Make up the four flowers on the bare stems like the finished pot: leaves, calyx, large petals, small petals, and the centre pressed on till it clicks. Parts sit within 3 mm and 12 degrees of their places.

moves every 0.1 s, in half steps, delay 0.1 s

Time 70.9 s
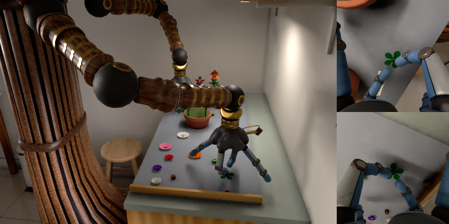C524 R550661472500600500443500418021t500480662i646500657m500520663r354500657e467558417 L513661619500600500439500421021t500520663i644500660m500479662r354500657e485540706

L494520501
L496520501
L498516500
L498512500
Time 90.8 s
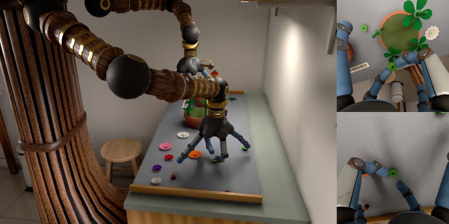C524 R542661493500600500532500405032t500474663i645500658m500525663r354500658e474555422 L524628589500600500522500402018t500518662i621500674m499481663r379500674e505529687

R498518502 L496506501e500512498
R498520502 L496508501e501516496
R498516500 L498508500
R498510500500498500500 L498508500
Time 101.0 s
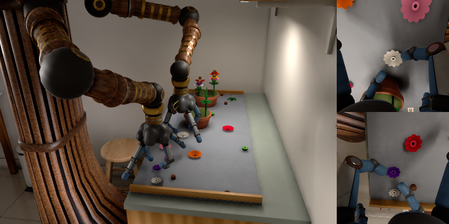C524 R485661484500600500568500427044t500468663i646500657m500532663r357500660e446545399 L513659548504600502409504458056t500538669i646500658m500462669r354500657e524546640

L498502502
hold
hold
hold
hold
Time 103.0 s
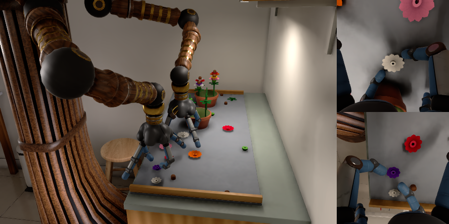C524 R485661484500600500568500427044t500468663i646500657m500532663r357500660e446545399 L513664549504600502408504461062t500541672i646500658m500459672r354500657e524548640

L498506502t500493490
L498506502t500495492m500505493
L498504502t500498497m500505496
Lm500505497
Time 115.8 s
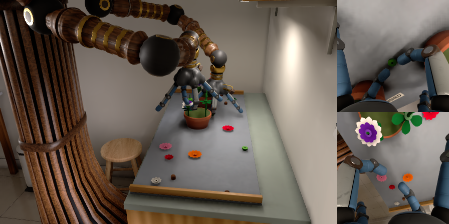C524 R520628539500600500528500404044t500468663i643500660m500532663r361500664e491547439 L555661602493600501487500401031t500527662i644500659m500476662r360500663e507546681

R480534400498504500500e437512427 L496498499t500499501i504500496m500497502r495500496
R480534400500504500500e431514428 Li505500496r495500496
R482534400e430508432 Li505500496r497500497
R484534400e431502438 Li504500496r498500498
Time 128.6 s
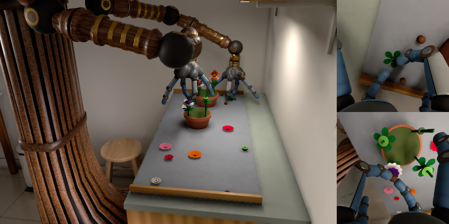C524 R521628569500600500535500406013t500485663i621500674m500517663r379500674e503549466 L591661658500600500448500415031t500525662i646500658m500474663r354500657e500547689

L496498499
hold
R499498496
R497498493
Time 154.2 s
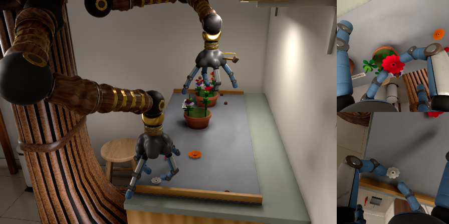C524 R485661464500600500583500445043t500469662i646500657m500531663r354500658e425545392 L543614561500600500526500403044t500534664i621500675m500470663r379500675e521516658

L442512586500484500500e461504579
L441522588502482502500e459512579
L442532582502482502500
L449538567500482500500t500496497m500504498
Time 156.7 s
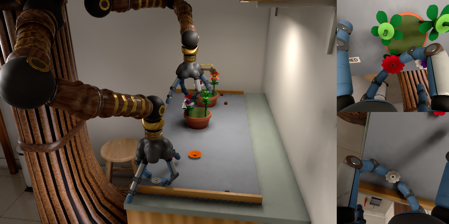C524 R485665464500600500583500445043t500469662i646500657m500531663r354500658e426548393 L523635589500600500548500412045t500533663i621500675m500469664r379500675e507526685

L500500502
hold
hold
hold
hold
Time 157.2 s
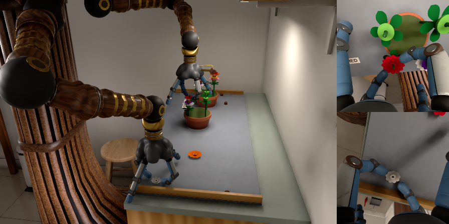C524 R485665464500600500583500445043t500469662i646500657m500531663r354500658e426548393 L524635589500600500548500412045t500533663i621500675m500469664r379500675e507526684

hold
R498500500
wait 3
R498500502t500505501m500495500 Lt500498499m500503499
R498502502 Lt500499500m500501500
Rt500505500m500495500 Lt500501501m500499500
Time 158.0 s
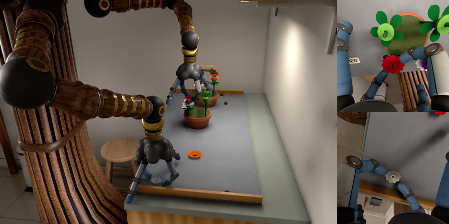C524 R485666464500600500583500445039t500471663i646500657m500529663r354500658e426548393 L524635589500600500548500412045t500533663i621500675m500469664r379500675e507526684

Rt500505500m500495500 L498498502t500502503m500498500
Rt500505500m500495500 L498486502t500502503m500497500
Rt500505500m500494500 L499472504t500504506i506500497m500493505r494500497
Rt500501498i499500501m500498498r501500501 L505458519i515500491r485500491
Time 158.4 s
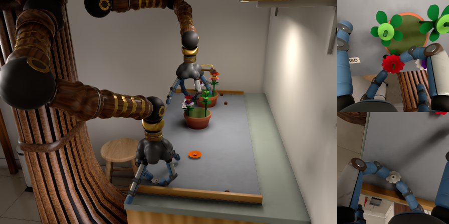C524 R485666464500600500583500445028t500477663i646500657m500524663r354500658e426548393 L524634589500600500548500412048t500535666i621500675m500467664r379500675e507525685

Rt500502497i494500505m500495496r506500505 L512448536500500498500t500502501i516500490r484500489
Ri492500506r508500506 L521440558t500501499i515500489m500499501r485500489
Rt500503498i492500506r508500506 L525438573502498498500t500500499i511500491r489500491
R498490502i492500506r508500506 L529442582502498498500i508500494r492500494
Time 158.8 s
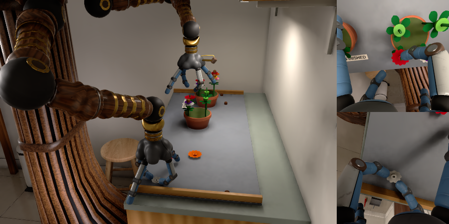C524 R485666464500600500583500445028t500476663i641500662m500524663r359500662e426548393 L527623596501600500548500412057t500538669i638500664m500462669r363500664e501516691

R500478502i492500505r508500505 L533448584502500498500
R504460511498502500500i492500505r508500505 L537456587502500498500i502500498
R510448524498506500500i492500505r508500505 L541464588502500498500
R521442548500510500500e537496510 L547474588503498496500
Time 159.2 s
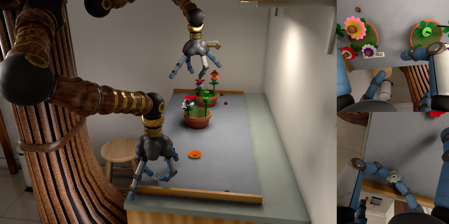C524 R486660466500600499583500444028t500476663i630500669m500524663r370500669e428544392 L536611617503600502548500412056t500538669i645500658m500462669r354500658e486505704

R531442570500514500500i495500503r506500503e559510522 L549480589503496496500
R537446583500516500500i495500503r506500503e576514530 L546484592503492496500r500500499
R541452586500518500500e583518538 L542490594503488496500
R541458586500520500500 L538502589503490494500r498500498
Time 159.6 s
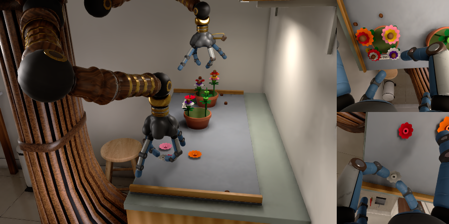C524 R494647481500600500576500435028t500476663i624500673m500524663r378500673e443546398 L547606638505600503552500415056t500538669i646500657m500462669r356500659e477502710

R541464588500520500500 L537514583503492494500
R542468590500518498500 L527524587503490496500
R542470590500518498500e584522560 L517530594503490496500
R542472590500520500500e579524563 L515532596503490496500
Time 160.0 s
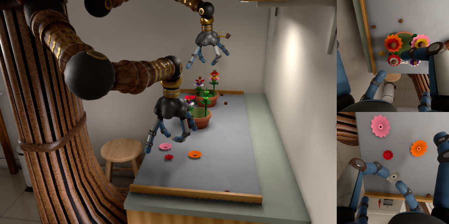C524 R504639501500600499565499424028t500476663i622500674m500524663r379500674e463550410 L555611657506600505558500419056t500538669i646500657m500462669r356500659e471506715

R540472590502518500500 L517534594503490496500
R543472588500516498500 L524538589501492496500
R541472588500514498500 L533540582501492496500
R538470589500510498500 L547544574503494496500
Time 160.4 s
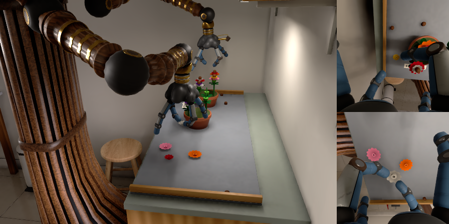C524 R512634519499600499555500416028t500476663i622500674m500524663r379500674e476552422 L559618676508600506563499422056t500538669i646500657m500462669r356500659e467511718

R536468591502508498500e562502581 L559546562503496496500
R534468591502508498500e556504582 L572546542
R528470592 L581544525505500497500
R521474595500502498500 L589542502505502497500
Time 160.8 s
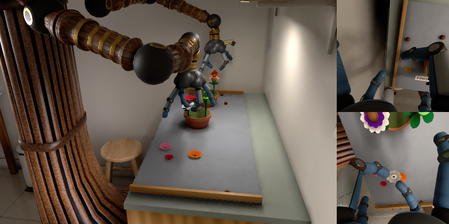C524 R522627542499600499548500412028t500476663i622500674m500524663r379500674e493551445 L575630691509599506566499424056t500538669i646500657m500462669r356500659e477523713

R513478597 L590540482505504497500
R504482600 L583540461505506497500
R500486601e535502599 L572542443505506495500
R494494602 L554546426503506494500
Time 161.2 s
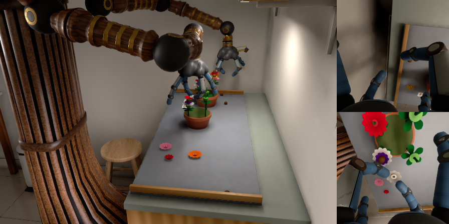C524 R526622564500600499547499412028t500476663i622500674m500524663r379500674e503549466 L594640687510599508563500423056t500538669i646500657m500462669r356500659e493533700

R488502599502498498500 L536548417503504496500
R488512585 L519544420503502496500
R489520567502498498500 L507536430
R490524539 L501526454
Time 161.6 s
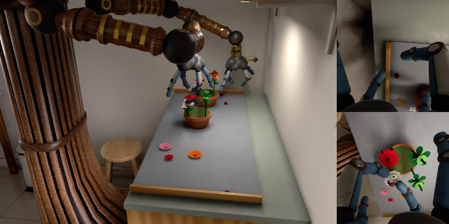C524 R524624585500600499548499412028t500476663i622500674m500524663r379500674e507550484 L602651671511599509561500421056t500538669i646500657m500462669r356500659e501539690

R494520515 L498516473
R498510502 L496506487
hold
L498496498
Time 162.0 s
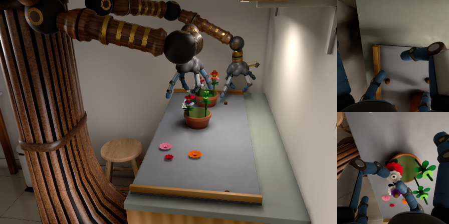C524 R523628589500600499549499413028t500476663i622500674m500524663r379500674e507551486 L602655666512599509561500421056t500538669i646500657m500462669r356500659e502541689

hold
hold
hold
R496498497 L497496495
R497498495 L497496493
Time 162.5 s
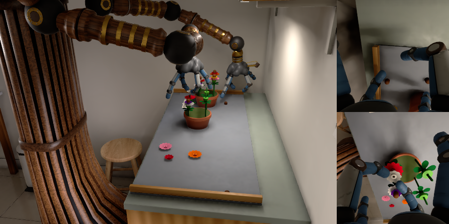C524 R523628589500600500549500413028t500476663i622500674m500524663r379500674e507551486 L602655666512599509561500421056t500538669i646500657m500462669r356500659e502541689

R497498495
hold
hold
R494502497 L496508497t500497496m500505494r498500498
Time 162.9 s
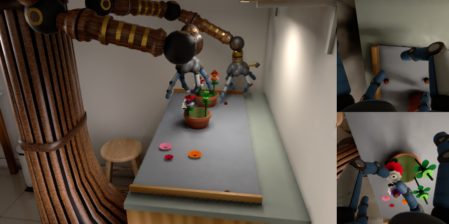C524 R523628589500600500549500413028t500476663i622500674m500524663r379500674e507551486 L602655665512599509561500421056t500538669i646500657m500462669r356500659e502541689

R493508495 L494520497t500489494m500511494
R495510495 L496526497502502498500t500489495m500512495
R498508498 L498526498m500510499r498500498
R498506498 L496520497500500500500
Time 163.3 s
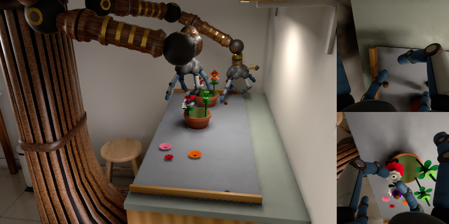C524 R523629588500600500549500413028t500476663i622500674m500524663r379500674e507552485 L602659665513599510561500420035t500527663i646500657m500472663r356500660e503543688

R496506497 L496510499t500498500
R496510497 L501502496t500497500m500502500
R498512498 L505500493t500503500m500503499
R498510498 L510498489t500502498i496500504m500505497r500500499
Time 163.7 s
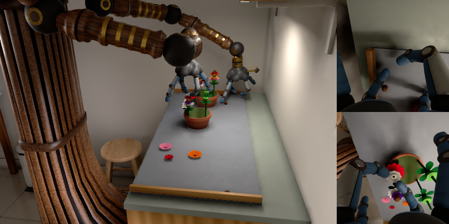C524 R523632588500600500549500413028t500476663i622500674m500524663r379500674e506553485 L602662665512599510561500421028t500524663i646500657m500477663r357500660e503545686

R498508498 L514496486t500498500i501500500m500500499r496500496
Re497512506 L516496486m500498501
R496500497 L516498488i501500499r495500496
L518496489m500499501r495500496
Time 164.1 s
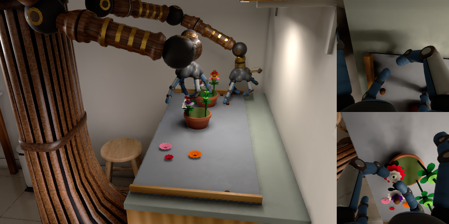C524 R523633588500600500549500413028t500476663i622500674m500524663r379500674e506555486 L606662663512599509561500421026t500523663i645500658m500478662r358500661e506546682

L518496487i502500498
L517496484
L514494488
L505486495
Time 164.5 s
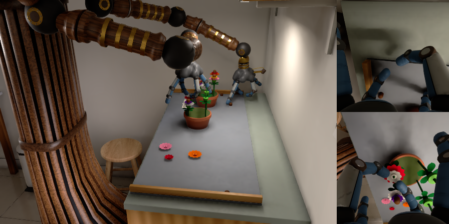C524 R523633588500600500549500413028t500476663i622500674m500523663r379500674e506555485 L611662660512599509561500421026t500523663i644500659m500477663r355500659e509548676

L496478499
L494470501
L496468499
L496480497
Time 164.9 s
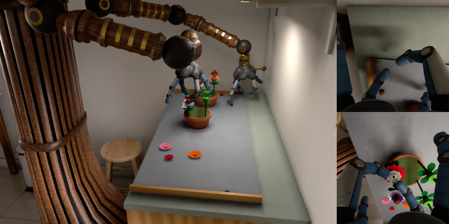C524 R523633588500600500549500413028t500476663i622500674m500523663r379500674e506555485 L611657660513599510561500421026t500523663i644500659m500477663r355500659e509544679

L498492498
hold
hold
Rt500502498i499500501m500497498 L487498490
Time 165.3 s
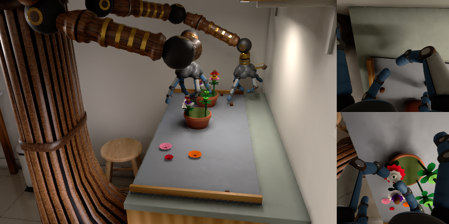C524 R523633588500600500549500413028t500476663i622500674m500523663r379500674e506555485 L611656660512599510561500421026t500523663i644500659m500477663r355500659e509544678

Rt500501499i499500500m500499499 L474498476497500504500
Rt500499500i500500499m500501500 L456496457495500507500
R498496500t500498500i501500500m500502500 L443496440492502509500
R498484500t500497500i501500500m500503500 L434502429492502511500e493512507
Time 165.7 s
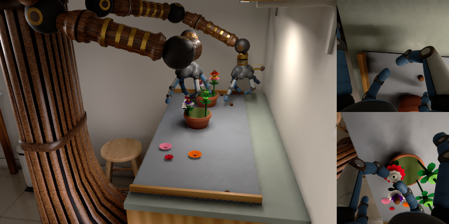C524 R523633588500600500549500413029t500476663i621500674m500524662r379500674e506555485 L604656653509599507561500421026t500523663i644500659m500477663r355500659e508543681

R499470496t500494500i510500495m500506500r490500495 L431508428492500513500
R500458478t500490503i516500490m500511504r483500490 L436512433492498511500
R503454456t500489506i516500489m500511506r482500488 L448510445493498507500
R510464427i513500490r487500490 L464512462
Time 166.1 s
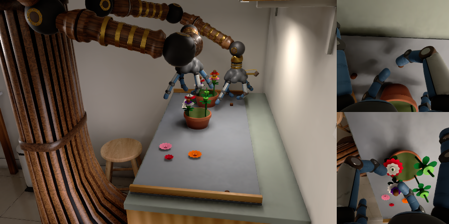C524 R523626585501600500549500413046t500467665i634500667m500532665r366500667e506552483 L590659638502600501561500421026t500523663i644500659m500477663r355500659e505544684

R513476405t500497503i509500493m500504503r491500493 L479510480
R514492397t500499501i506500495 L489506490500500502500
R514504397r497500498e473504419
R512514399e467510418 L498498500
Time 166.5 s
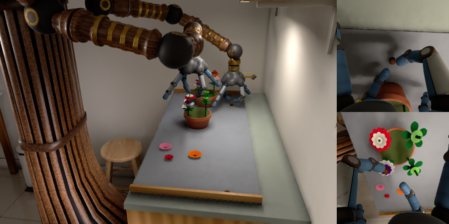C524 R526623565501600500549500413056t500462669i645500658m500538669r355500658e503549465 L586661634500600500561500421026t500523663i644500659m500477663r355500659e505545684

R508522400e464510421
R499532403e459514425
R491540405e455520428
R484548408
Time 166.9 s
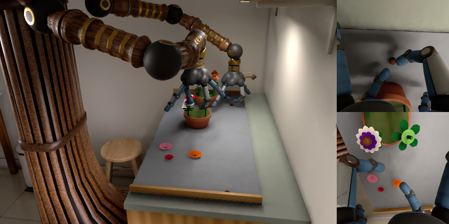C524 R527630541501600500549500413057t500462669i645500658m500538669r354500658e491553442 L586661635500600500561500421026t500523663i644500659m500477663r355500659e505545684

R479556414
R481558416
R485560417
R491562418
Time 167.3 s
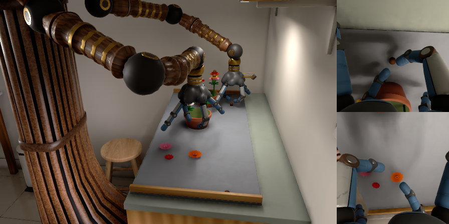C524 R524642524500600500549500413057t500462669i645500658m500538669r354500658e482556431 L586661635500600500561500421026t500523663i644500659m500477663r355500659e505545684

R494562422500502500500e452526460
R496560435e460528473
R499556453e472524485
R500542474e488518498
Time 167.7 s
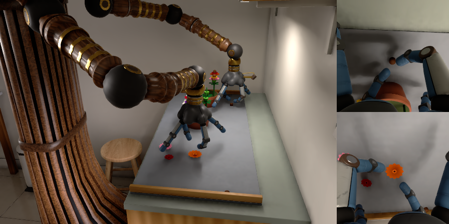C524 R523657508500600500548500412057t500462669i645500658m500538669r354500658e470562421 L586661634500600500561500421026t500523663i644500659m500477663r355500659e505545684

R498528489
R498512498
hold
hold
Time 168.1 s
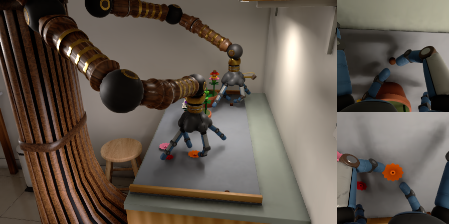C524 R523661506500600500548500412057t500462669i645500658m500538669r354500658e469564421 L586661635500600500561500421026t500523663i644500659m500477663r355500659e505545684

L496508499
L494516501
L494518501
L496514501
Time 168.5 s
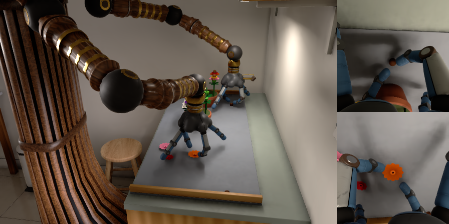C524 R523661506500600500548500412057t500462669i645500658m500538669r354500658e469564421 L585664635500600500561500421026t500523663i644500659m500477663r355500659e505547684

L496510499
L498504500
L498500498
hold
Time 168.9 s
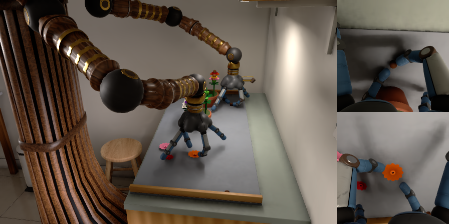C524 R523661506500600500548500412057t500462669i645500658m500538669r354500658e469564421 L585666635500600500561500421026t500523663i644500659m500477663r355500659e505548683

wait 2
L498500500t500495500i502500498m500505500r499500499
L498502500
Lt500495500m500505500
Lt500495500m500505500
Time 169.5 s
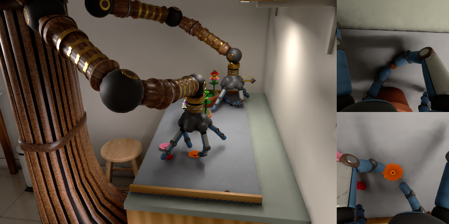C524 R523661506500600500548500412057t500462669i645500658m500538669r354500658e469564421 L585666635500600500561500421019t500519663i644500660m500481663r356500659e505549683

Lt500495500m500505500
Lt500500499m500502499
Lt500499498i501500499m500504496r500500499
Lt500498497i496500503m500505495r505500504
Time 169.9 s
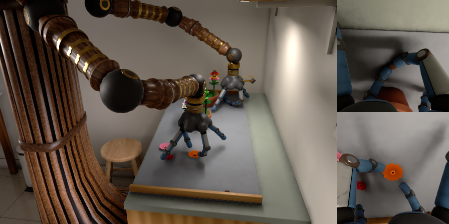C524 R523661506500600500548500412057t500462669i645500658m500538669r354500658e469564421 L585666635500600500561500421013t500516664i643500660m500483664r356500660e505548683

Lt500496497i494500505m500505496r507500505
Lt500496498i494500505m500504498r505500504
L498488500i497500503r502500502
L500478498i497500502r501500500
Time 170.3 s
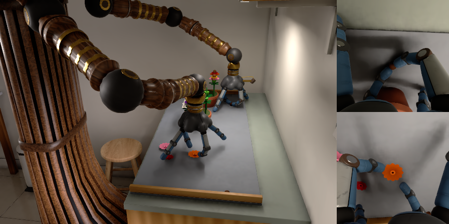C524 R523661506500600500548500412057t500462669i645500658m500538669r354500658e469564421 L585666635500600500561500421012t500516662i636500666m500485662r366500668e505549683

L509460493500504500500
L520442489500510500500r502500501
L537428484500518500500m499505497r507500504
L550424478500526500500
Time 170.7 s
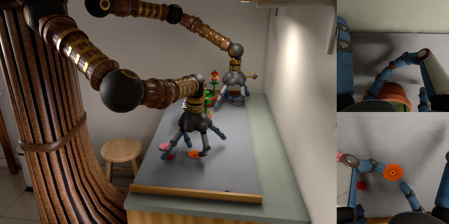C524 R523661506500600500548500412057t500462669i645500658m500538669r354500658e469564421 L589656634500600500557500418012t500516663i629500671m500484663r369500669e507542682

L551426474500526500500
L535436469500522500500i503500498r505500503
L508448465500518500500
R496498499 L482466459500516500500
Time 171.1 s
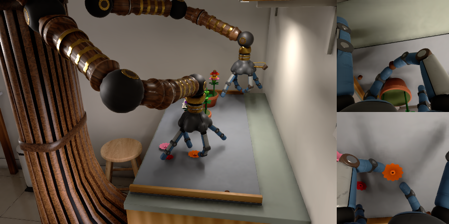C524 R523661506500600500548500412057t500462669i645500658m500538669r354500658e469564421 L599642627500600500540500408012t500516663i630500671m500484663r376500673e512535676

L459494451500520500500
L441516440500526500500
L427520436500530500500
L419510436500528500500
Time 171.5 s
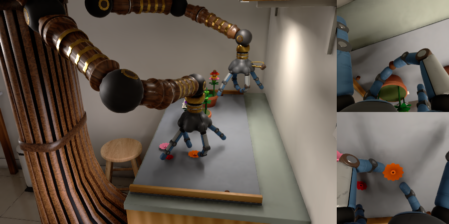C524 R523661506500600500548500412057t500462669i645500658m500538669r354500658e469564421 L589641616500600500523500403012t500516663i632500669m500484663r378500675e511534677

L416490444500522500500
L413468452500514502500
L414454466500508502500
L417448477e484472526
